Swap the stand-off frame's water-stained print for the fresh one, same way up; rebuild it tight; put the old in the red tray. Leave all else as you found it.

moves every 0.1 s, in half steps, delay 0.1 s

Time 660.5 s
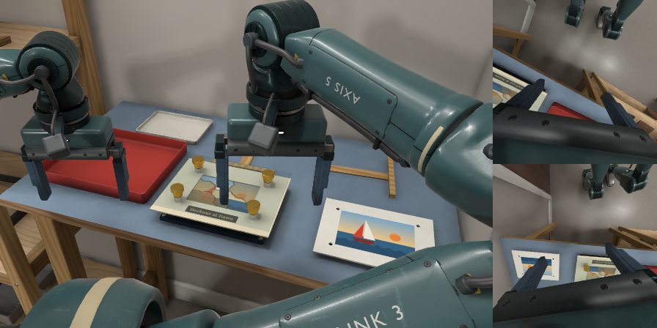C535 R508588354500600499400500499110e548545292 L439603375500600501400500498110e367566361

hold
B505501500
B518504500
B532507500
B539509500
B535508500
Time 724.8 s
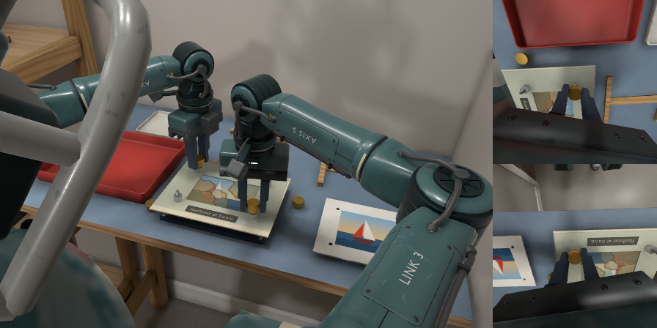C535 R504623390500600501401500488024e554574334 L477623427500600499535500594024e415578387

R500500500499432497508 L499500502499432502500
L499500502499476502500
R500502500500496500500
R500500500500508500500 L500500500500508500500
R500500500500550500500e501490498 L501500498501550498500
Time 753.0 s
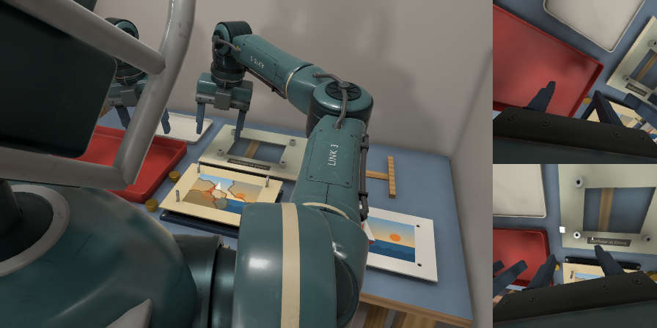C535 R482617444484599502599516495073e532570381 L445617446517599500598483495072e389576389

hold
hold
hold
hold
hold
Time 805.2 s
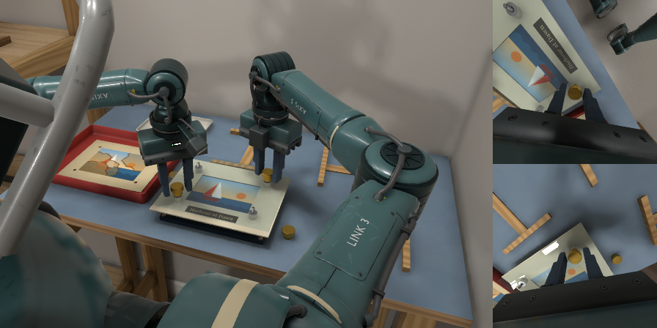C535 R512622415500600500590500456032e544574347 L469622404500600500419500441032e395577397

R500502500498382499500 L500502500500382500500
R500500500500380500500 L500500500500380500500
R500498500500382500500 L500498500500382500500
R500500500498382499500 L500500500499382502500
R500500500498382499500 L500500500499382502500
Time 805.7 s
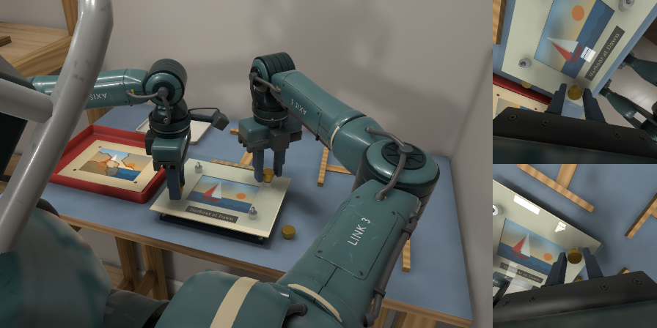C535 R512622415500600500579500562032e544574347 L469622403500600500518500402032e395577397

R500500500497382501500 L500500500500382500500
R500500500497382501500 L500500500500382500500
R500500500500380500500 L500500500500380500500
R500500500500380500500 L500500500499380502500
R500500500498382499500 L500500500499382502500
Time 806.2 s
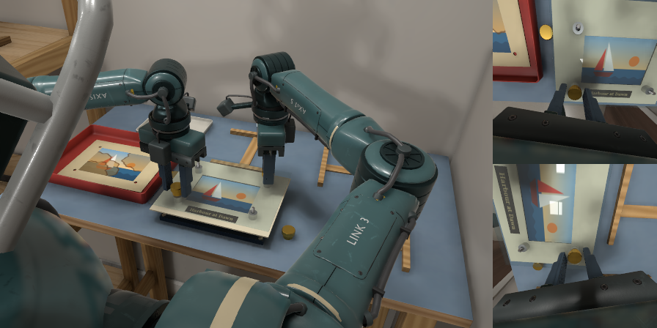C535 R512622415500600500479500598032e544574347 L469622403501600500596500473032e395577397

R498500499498382499500 L500500500500382500500
R500500500500380500500 L500500500500382500500
R502500501500380500500 L500500500499380502500
R500500500498382499500 L500500500499380502500
R500500500498390499489 L500500500500390500489e499494502
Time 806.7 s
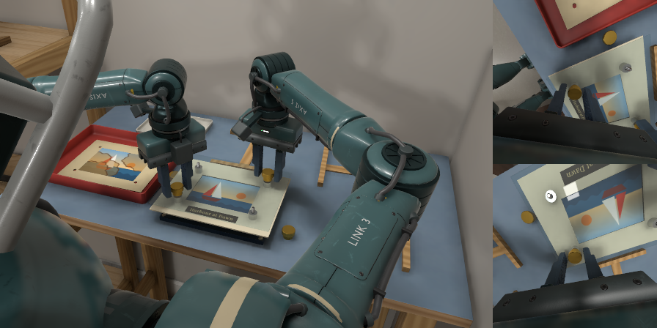C535 R512622415500600500403500523032e544574347 L469622403500600500566500575032e395578397

R500500500498430499500 L500500500500430500500
R500500500500474500500
hold
R500502500500508500500 L500500500500508500500
R500502500500550500500 L500500500500550500500
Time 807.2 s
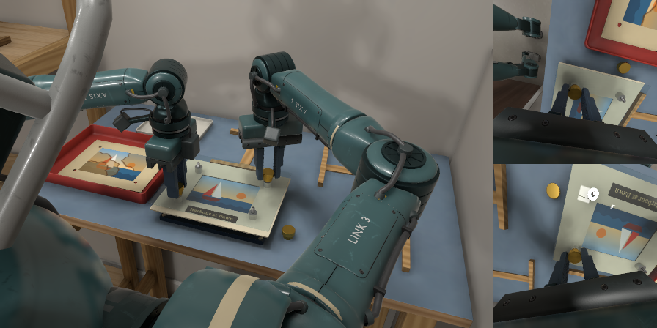C535 R512622415500600500402500482024e544574347 L469622403500600500530500595024e395577397

R500502500500596500500 L500500500500594500500
R500502500500616500500 L500500500500614500500
R500502500502620501500 L500500500500620500500
R500502500502620501500 L500500500501620498500
R500502500502618501500 L500500500501618498500
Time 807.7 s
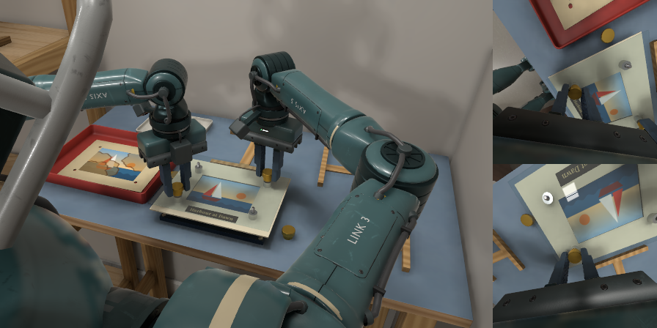C535 R512622415500600500426500567024e544574347 L469622403500600500594500534024e395577397

R500502500500618500500 L500500500500618500500
R500502500500618500500 L500500500500618500500
R500502500502620501500 L500500500500620500500
R499502502502618501500 L500500500501618498500
R499502502502618501500 L500500500501618498500
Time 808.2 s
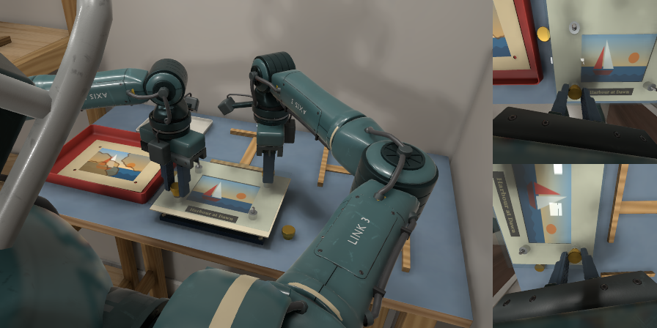C535 R512622414500600500529500596024e544575347 L469622403500600500572500430024e395577397

R499502502501618498500 L500500500500618500500
R499502502501620498500 L500500500500620500500
R499502502502618501500 L500500500500620500500
R499502502504618501500 L501500498500618500500
R499502502503620499500 L501500498500618500500
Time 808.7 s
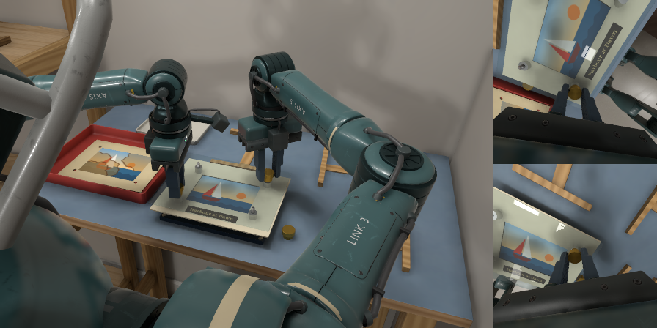C535 R512622414500600499596500528024e544575347 L469622403500600500479500402024e395577397

R499500502503618499500 L501500498498618499500
R499500502502618501500e500494500 L500500500498620499500
R499500502502618501500 L500500500500618500500
R500500500502618501500 L500500500501618498500
R500500500502620501500 L500500500501620498500
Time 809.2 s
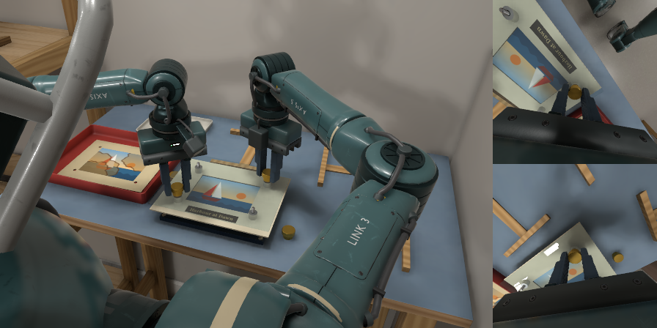C535 R512622414500600500558500419024e544574347 L469622403500600500401500487024e395577397

R500500500500620500500 L500500500500620500500
R500500500500618500500 L500500500500618500500
R500500500503610499508 L500500500500610500510
R500500500501570498500 L500500500500570500508
R500500500500524500500
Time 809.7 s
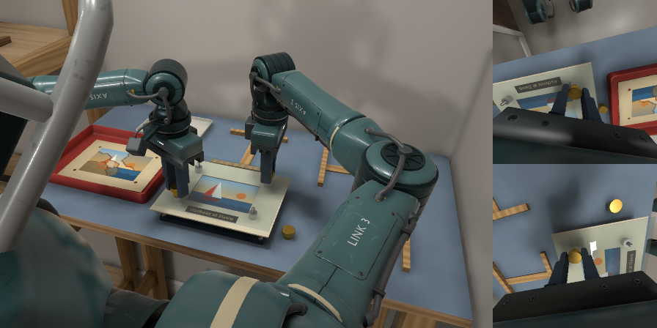C535 R512623414500600500464500407029e544575347 L469622403500600500434500575027e395577397

hold
R500500500500492500500 L500500500500492500500
R500500500500450500500 L500500500500450500500
R500500500500406500500 L500500500500406500500
R502500501498384499500 L500500500500384500500
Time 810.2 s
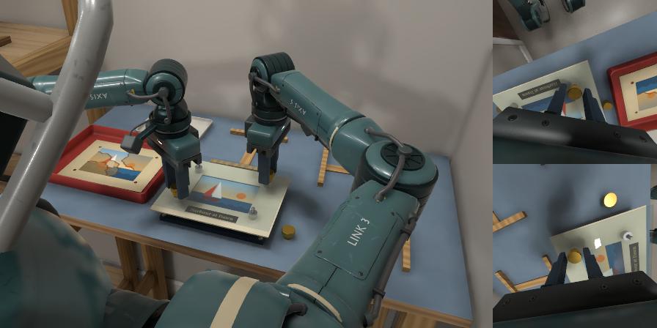C535 R512622415500600500478500402032e544575347 L469622403500600500424500565032e395577397

R500500500498382499500 L500500500500382500500
R500500500498380499500 L500502500500380500500
R500500500500382500500 L500500500500382500500
R500500500500382500500 L500500500499382502500
R500500500498380499500 L500500500499380502500
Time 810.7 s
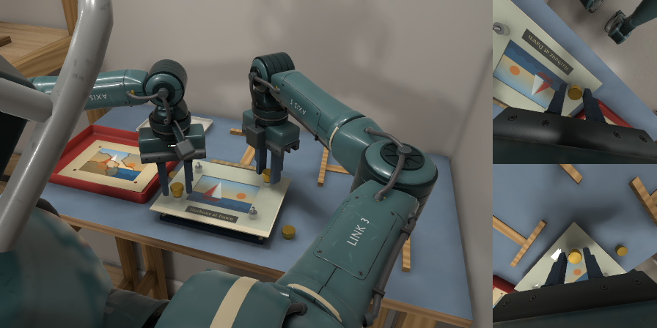C535 R512623415500600500578500438032e544575347 L469622403500600500408500460032e395577397

R500500500498382499500 L500500500500382500500
R500500500499382502500 L500500500500382500500
R500500500499382502500 L500500500500382500500
R500502500498382499500 L500500500500382500500
R499500502498382499500 L500500500500382500500
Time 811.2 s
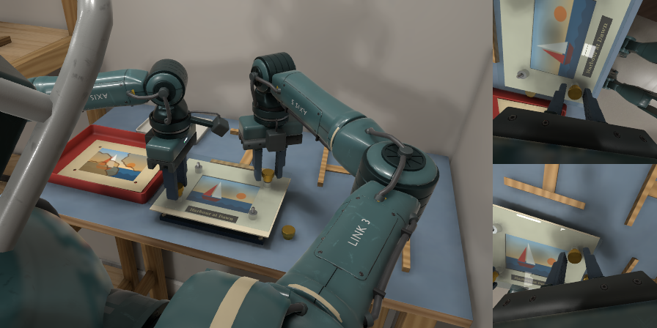C535 R512623414500600500590500543032e544575347 L469623403500600500495500400032e395578397

R500500500500380500500 L500500500500380500500
R500500500500380500500 L500500500500380500500e499494502
R500500500498380499500 L500500500499380502500
R500500500498382499500 L500500500499382502500
R500500500500384500500 L500500500500384500500
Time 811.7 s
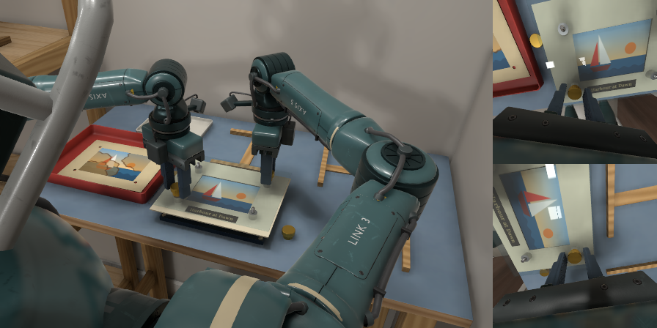C535 R512623415500600500500500600032e544574347 L469622403500600500588500453032e395577397

R500500500500382500500 L500500500500382500500
R500500500498380499500 L500500500499380502500
R500500500498382499500 L500500500499382502500
R500500500498382499500 L500500500500382500500
R500500500498382499500 L500500500500382500500
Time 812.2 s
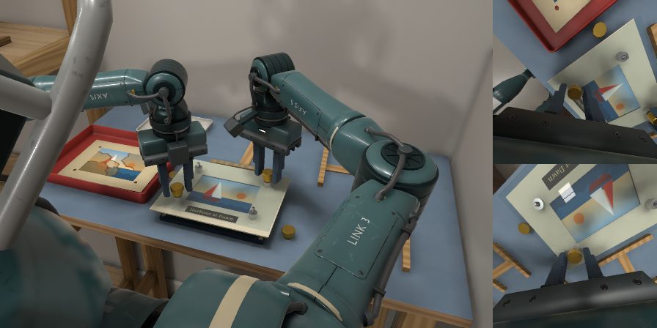C535 R512623415500600500410500544032e544575347 L469622403500600500581500559032e395577397

R500500500498390499489 L500500500499390502489
R500500500500432500500 L500500500499432502500
R500500500500476500500 L500500500500476500500
hold
hold
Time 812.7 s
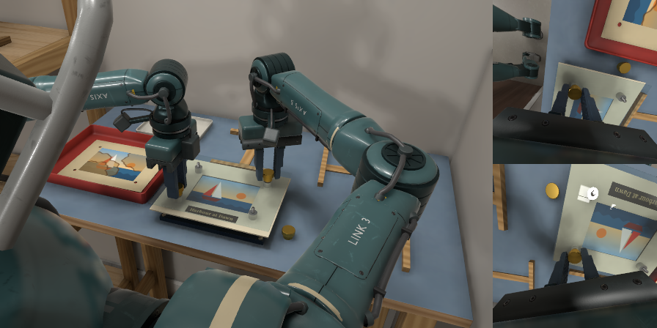C535 R512623415500600500402500482024e544575347 L469622403500600500530500596024e395577397

L500500500500500500500
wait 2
R500500500500550500500 L500500500500550500500
R500500500500598500500 L500500500501600498500
R500500500502616501500 L500500500501618498500
R500500500502618501500 L500500500500618500500
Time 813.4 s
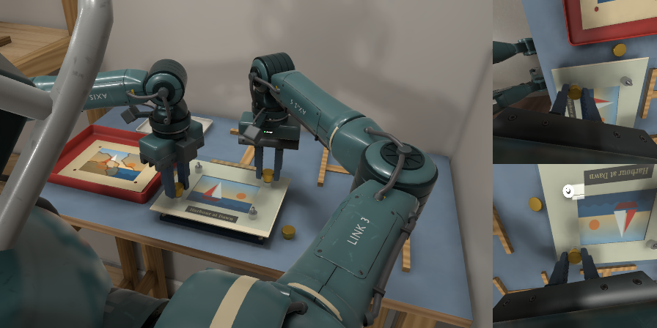C535 R512623415500600500408500539024e544575347 L469623403500600500578500563024e395577397

R500500500502620501500 L500500500500618500500
R500500500502620501500 L500500500501620498500
R500500500502618501500 L500500500501618498500
R500500500502618501500 L500500500501618498500
R500500500502620501500 L500500500500620500500
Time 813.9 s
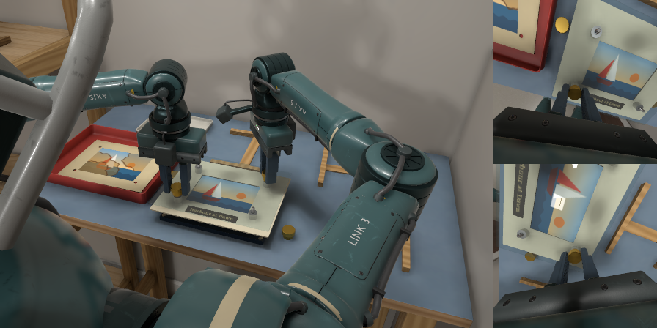C535 R512623414500600499495501600024e544575347 L469623403500600500591500458024e395577397

R499500502502618501500 L500500500501620498500
R499500502502618501500 L500500500501618498500
R499500502503620499500 L500500500501618498500
R499500502503618499500e500494500 L500500500500618500500
R499500502503618499500 L500500500500618500500
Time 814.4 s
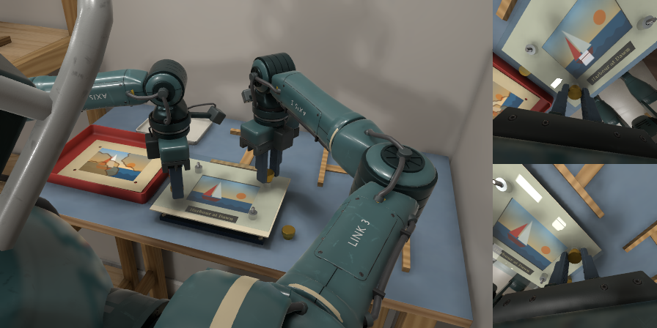C535 R512623414500600499588500548024e544575347 L469623403500600500501500400024e395577397

R499500502503618499500 L500500500500618500500
R499500502502620501500 L500500500501620498500
R499500502502620501500 L500500500501620498500
R499500502502620501500 L500500500500620500500
R499500502503618499500 L500500500500618500500
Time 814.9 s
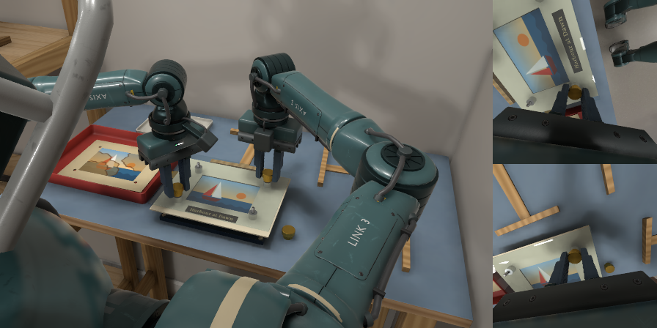C535 R512623414500600500581500441024e544575347 L469623403500600500410500456024e395577397

R499500502500616500500 L500500500500618500500
R499500502502618501500 L500500500500618500500
R500500500502620501500 L500500500500620500500
R500500500502618501500 L500500500500618500500
R500500500500610500510 L500500500500610500508
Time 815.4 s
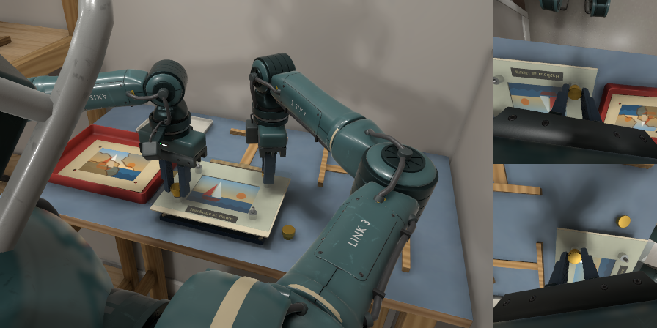C535 R512623415500600500484500401024e544575347 L469623403500600500420500561024e395577397

R500500500500570500508 L500500500500570500500
R500500500500524500500 L500500500500524500500
hold
R500500500500492500500 L500500500500492500500
R500500500500450500500 L500500500500450500500
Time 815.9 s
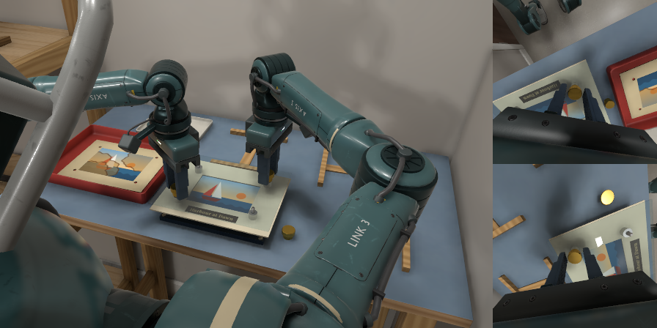C535 R512623414500600500455499411032e544575347 L469623403500600500442500582032e395577397

R500500500500406500500 L500500500500406500500
R500500500500384500500 L500500500500384500500
R500500500500382500500 L500500500500380500500
R500500500498380499500 L500500500500380500500
R500500500498380499500 L500500500500382500500
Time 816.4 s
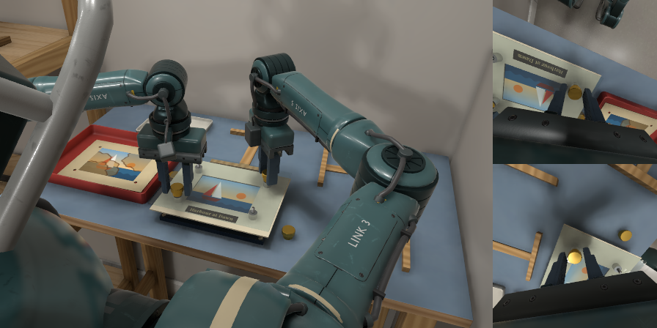C535 R512623414500600500553500415032e544575347 L469623403500600500400500493032e395578397

R499500502500380500500 L500500500500382500500
R502500501500382500500 L500500500498382499500
R502500501500382500500 L500500500498382499500
R500500500500382500500 L500500500499380502500
R500500500498382499500 L500500500499382502500
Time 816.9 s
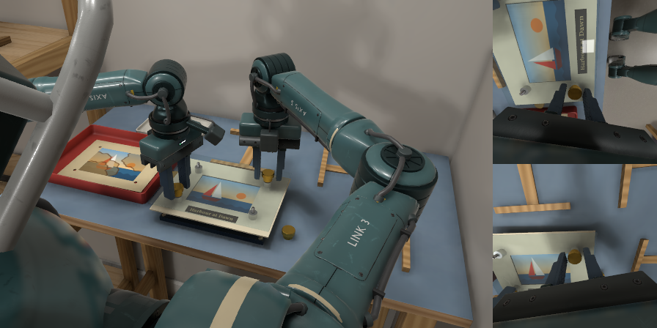C535 R512623415500600500599500511032e544575347 L469623403500600500463500407032e395578397

R500500500498382499500 L500500500500382500500
R498500499500382500500 L500500500500380500500e499494502
R500500500500380500500 L500500500500380500500
R502500501498380499500 L500500500499382502500
R500500500498382499500 L500502500499382502500
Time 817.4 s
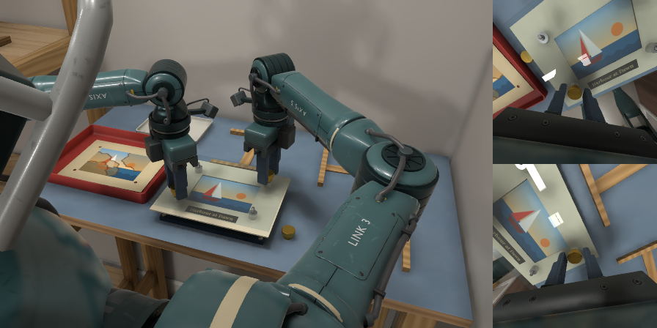C535 R512623415500600500534500594032e544575347 L469623403500600500567500426032e395577397

R498500499497382501500 L500500500499380502500
R500500500497382501500 L501500498500382500500
R500500500500380500500 L500500500500382500500
R500500500500380500500 L500500500499382502500
R500500500498382499500 L500500500499380502500
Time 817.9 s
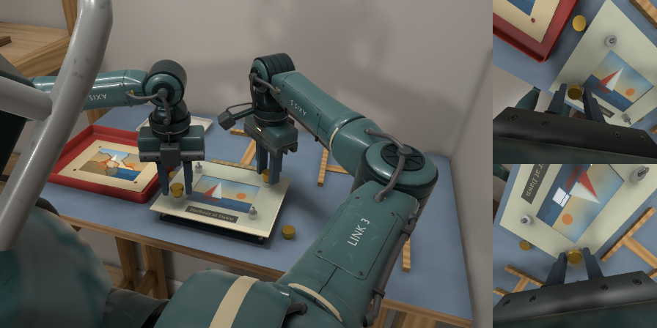C535 R512623415500600500430500572032e544575347 L469623403500600500596500528032e395578397

R500500500498380499500 L500500500500380500500
R500500500500380500500 L500500500500380500500
R500500500500390500487 L500500500499390502487
R500500500498430499500 L500500500499430502500
hold
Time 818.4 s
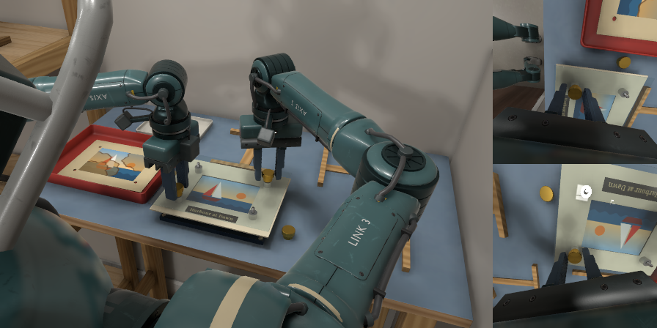C535 R512623415500600500401500486025e544575347 L469623403500600500534500594026e395578397

R500500500500496500500 L500500500500496500500
R500500500500508500500 L500500500500508500500
R500500500500550500500 L500500500500550500500
R500500500502596501500 L500500500500596500500
R500500500502616501500 L500500500501614498500
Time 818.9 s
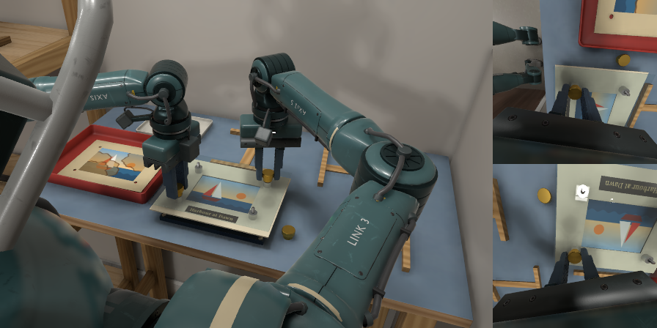C535 R512623415500600500402500518024e544575347 L469623403500600500562500579023e395578397

R500500500502618501500 L500500500501618498500
R500500500500618500500 L500500500501618498500
R500500500502618501500 L500500500501618498500
R500500500502618501500 L500500500501620498500
R500500500502618501500 L500500500501620498500
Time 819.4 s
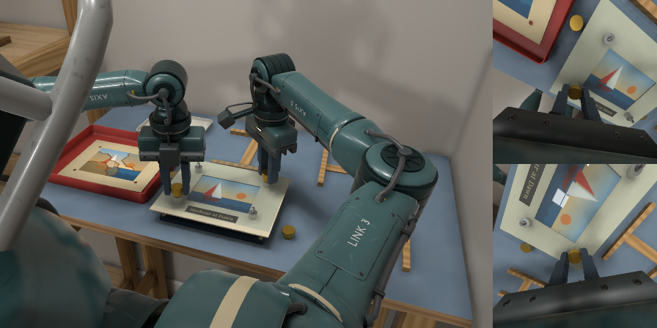C535 R512623415500600500462500593024e544575347 L469623403500600500600500490023e395578397

R500500500502620501500 L502500501501618498500
R499500502502618501500e500494500 L502500501501618498500
R499500502503620499500 L502500501501620498500
R499500502503620499500 L502500501501620498500
R499500502502618501500 L502500501501620498500
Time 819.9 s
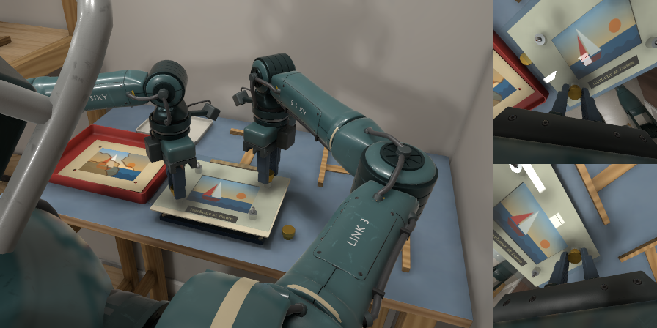C535 R512623414500600499575500566024e544575347 L469623403500600500523500403023e395578397

R499500502502618501500 L502500501498618499500
R499500502503620499500 L502500501498618499500
R499500502503620499500 L503500499501618498500
R499500502503620499500 L503500499501620498500
R499500502502618501500 L503500499499620497500
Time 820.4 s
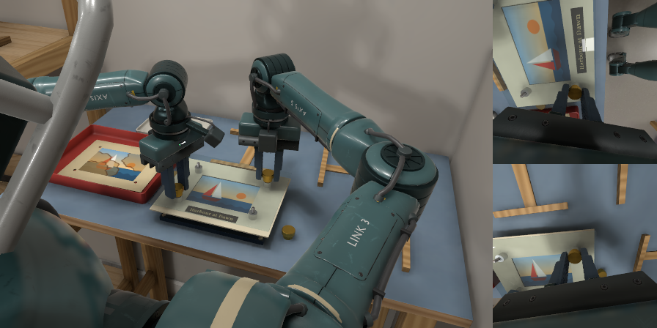C535 R512623414500600500592500461024e544575347 L469623404500600500423500436023e395578397

R499500502502618501500 L501500498498618499500
R499500502502618501500 L501500498500620500500
R499500502502620501500 L501500498501620498500
R499500502503618499500 L501500498501618498500
R500500500503618499500 L501500498500620500500
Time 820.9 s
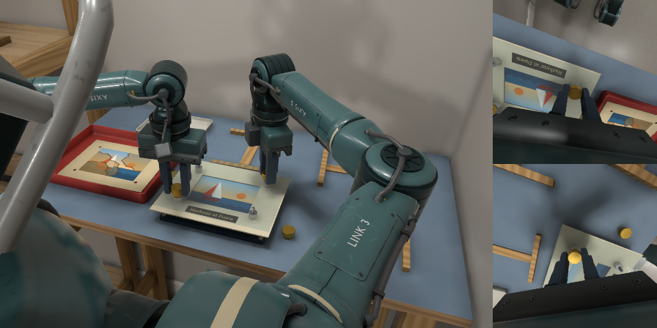C535 R512623415500600500506500400025e544575347 L469623403500600500409500541023e395578397

R500500500502616501500 L500500500500616500500
R502500501500592500500e501496498 L502500501500592500500
R502500501500566500500 L500500500500564500500
R499500502500542500500 L500500500500542500500
R499500502500528500500 L500500500500528500500
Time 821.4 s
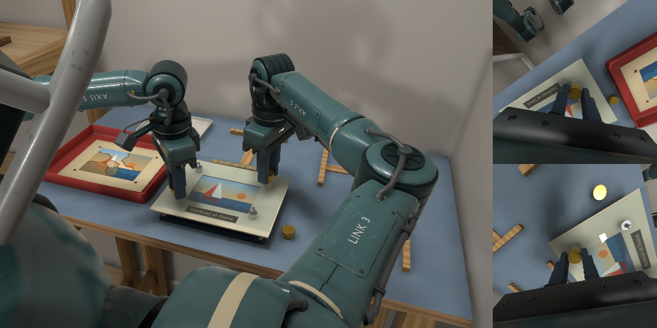C535 R512623414500600500438500421024e544575347 L469623403500600500459500591024e395577397

R500500500500514500500 L500500500500516500500
hold
hold
R502500501502514501500
R502500501502526501500
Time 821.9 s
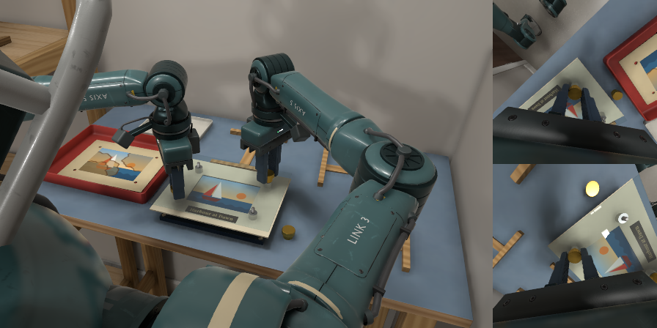C535 R512623415500600500429500430024e544575347 L469623403500600500468500595024e395577397

R500500500500520500500
hold
hold
R500500500500502500519 L500500500500500500518
hold
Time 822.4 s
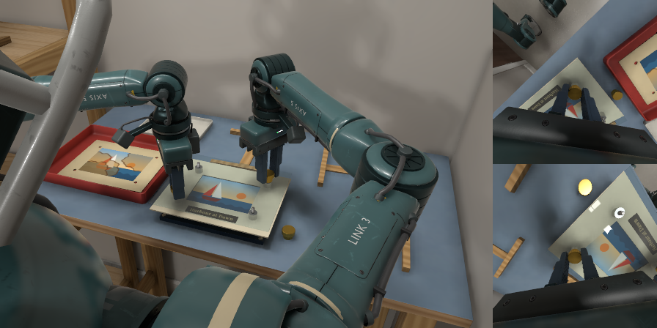C535 R512623414500600500423500436026e544575347 L469623403500600500468500595030e395577397

hold
hold
R500496500 L500496500
R500478500 L500478500
R500462500500492500500 L500462500500496500500
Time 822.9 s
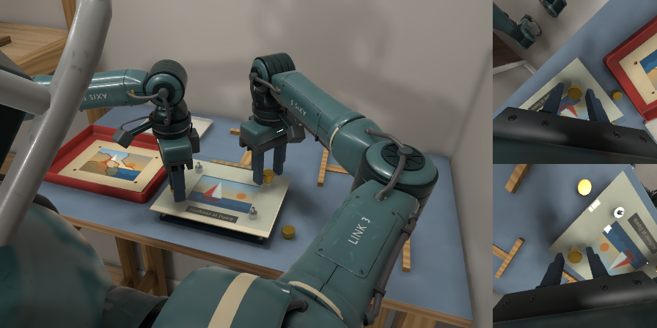C535 R512621415500600499423500436043e544574347 L469621404500600500468500595042e395576397

R502468494500454500500 L500470506500470500500
R504488487500414500500 L498488512500442500500
R508498477500396500500 L496496524500428500500
R508498469500392500500 L493496533500426500500
R512496464498392499500 L492498537500428500500
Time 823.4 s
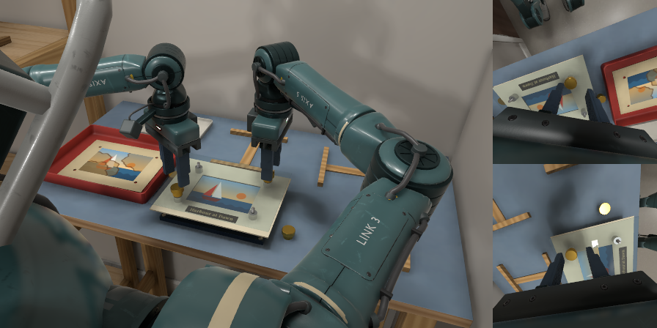C535 R513617410500600500486500401043e548572344 L469617408500600500426500567042e395574397

R513498460498390499500 L491500539500428500500
R512500460498390499500 L491500539500428500500
R512502460498392499500 L490502541500426500500
R513502460497392501500 L490502541500426500500
R513504460497392501500 L493502540500428500500
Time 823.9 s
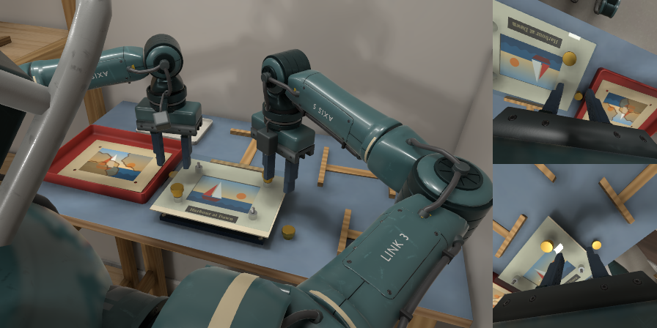C535 R517617399500600500578500437043e556573336 L466617419500600500400500504042e395573397

R513504460498390499500 L493502540500428500500
R513504462500390500500 L493504540500428500500
R512506464499390502500 L492508537500426500500
R510510470498392499500 L494512532500428500500
R505520479498392499500 L495520521500428500500
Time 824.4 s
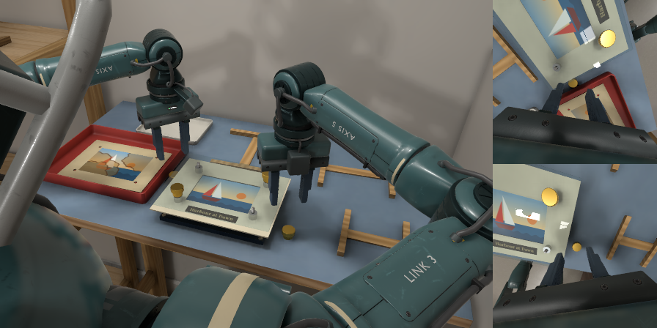C535 R520618389500600500594500535043e563575328 L464618429500600500420500439042e397574397

R502526488498392499500 L497526509500428500500
R502524494498392499500 L499524504499428502500
R501518498500398500500 L499518502499432502500
R500510500499436502500 L500508500502458501500
L500502500
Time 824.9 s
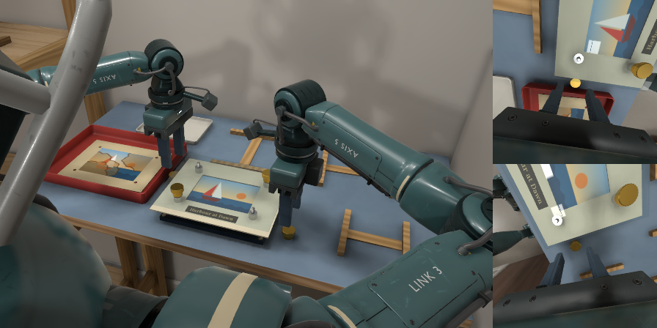C535 R520624387500600500532500595043e564578327 L464624431500600500468500405042e397576397

R500498500500498500500 L500500500500498500500
hold
hold
R500500500500500500500
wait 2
R502522501 L501520498
R502544501500500500494e501512498 L501542498500500500495
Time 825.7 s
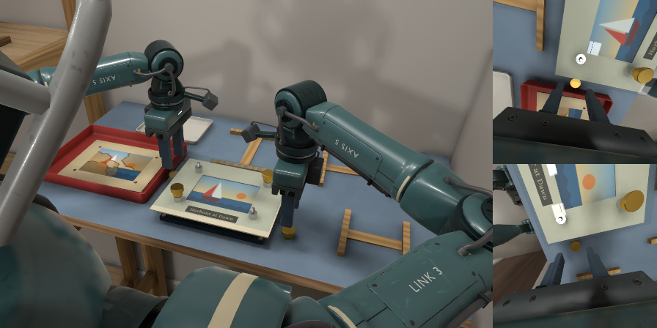C535 R520624387500600500531500595043e564578327 L463624431500600500469500405042e397576397

R502552501e501512498 L498552499
R502548501e501518496 L498550499
R502536501 L498538499
R500522500 L500522500
hold
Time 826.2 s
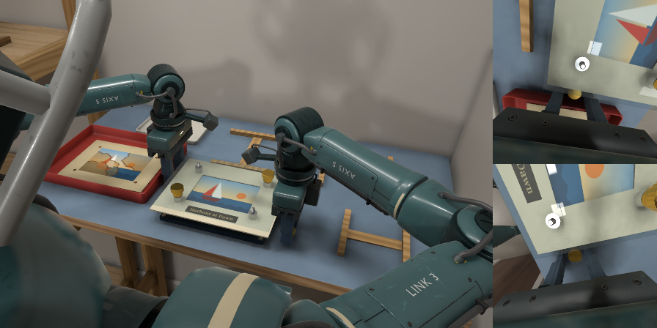C535 R521635387500600500531500595037e564582326 L463635431500600500469500405037e396582396

hold
R500500500500500500485 L500500500500500500484
hold
hold
hold
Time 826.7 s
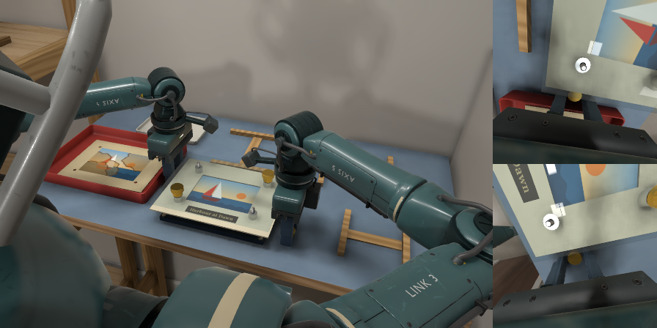C535 R521636387500600500531500595024e564583326 L463636431500600500469500405024e396583396

hold
hold
R500482500500500500497 L500480500
R500462500 L500462500
R500452500 L500454500
R498454499 L500454500
